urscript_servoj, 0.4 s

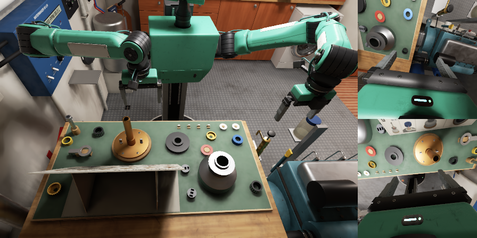R joints 125 48 -96 115 -61 98 -112, 459 -201 1180, 0 0 -100, 0 -100 0, 110. L joints 132 42 -116 84 -61 98 -143, 612 302 1219, 0 0 -100, 0 100 0, 110. Torso joints 612. Base. Camera 985 -166 1685, -64 13 -76, 13 99 6
servoj([2.1758, 0.8369, -1.6820, 2.0150, -1.0601, 1.7035, -1.9512]) # right
rq_move(0) # right
servoj([2.2989, 0.7393, -2.0167, 1.4676, -1.0651, 1.7036, -2.4983]) # left
rq_move(0) # left
set_torso([0.612])
set_base([0.000, 0.000, 0.0000])

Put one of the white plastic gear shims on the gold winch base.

servoj([2.1768, 0.8398, -1.6815, 2.0174, -1.0596, 1.7041, -1.9514]) # right
servoj([2.3008, 0.7391, -2.0162, 1.4705, -1.0647, 1.7035, -2.4953]) # left
set_base([0.030, 0.088, -0.1599])
